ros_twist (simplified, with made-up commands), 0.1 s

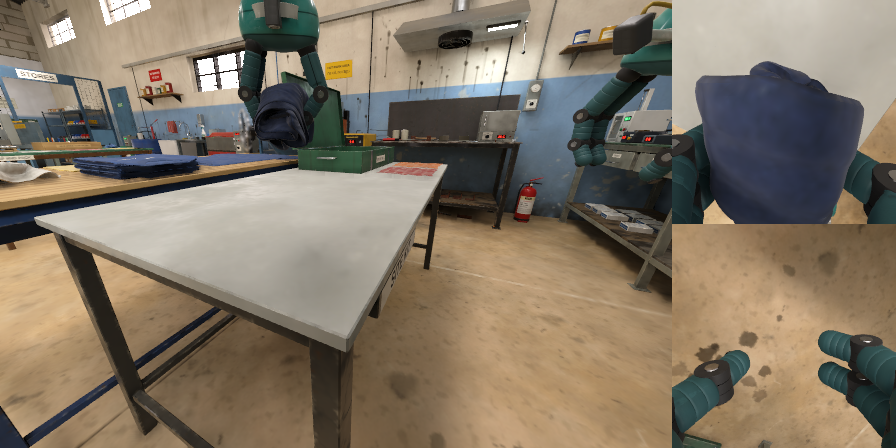R 481 -339 145, 18 1 -98, 97 18 18, 44, tips 0 -31 146, 12 30 146, -12 30 147. L 541 66 183, 13 1 -99, 1 -100 -1, 17, tips 0 17 146, 12 -17 147, -12 -17 147. Base. Head 0 20. Camera 187 0 171, 94 0 -34, 0 -100 0

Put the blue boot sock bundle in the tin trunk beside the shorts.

right_twist: {linear: {x: 0.000, y: 0.000, z: 0.000}, angular: {x: 0.00, y: 0.00, z: 0.00}}
right_gripper: {position: 0.044}
right_thumb: {thumb_x: 0.000, thumb_y: 0.000, thumb_z: 0.000}
right_index: {index_x: 0.000, index_y: 0.000, index_z: 0.000}
right_middle: {middle_x: 0.000, middle_y: 0.000, middle_z: 0.000}
left_twist: {linear: {x: 0.000, y: 0.000, z: 0.000}, angular: {x: 0.00, y: 0.00, z: 0.00}}
left_gripper: {position: 0.014}
left_thumb: {thumb_x: 0.000, thumb_y: 0.000, thumb_z: 0.000}
left_index: {index_x: 0.000, index_y: 0.000, index_z: 0.000}
left_middle: {middle_x: 0.000, middle_y: 0.000, middle_z: 0.000}
cmd_vel: {linear: {x: 0.007, y: -0.027}, angular: {z: 0.08}}
head: {pan: 0.00, tilt: 0.00}
